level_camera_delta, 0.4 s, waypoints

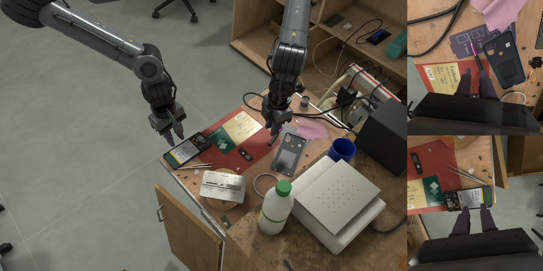R -97 859 631, 16 99 -5, -76 9 -65, 26. L 212 891 691, 0 100 0, 41 0 -91, 22. Camera 1696, -1 80 60, 100 1 0

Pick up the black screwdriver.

R536454507488455473500 L533498526500443500500
